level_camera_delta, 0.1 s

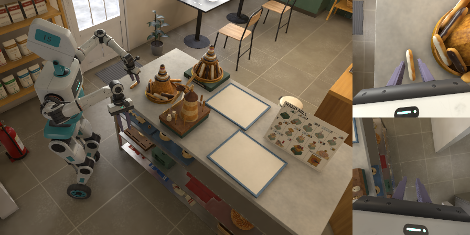R -225 1154 983, 13 97 -22, -87 0 -50, 32. L -260 1417 1724, 14 97 22, 85 0 -53, 45. Base. Camera 1469, 4 73 68, 100 -5 0

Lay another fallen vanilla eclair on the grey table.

R501501500500500500500 L500521500500500500500 B500500500
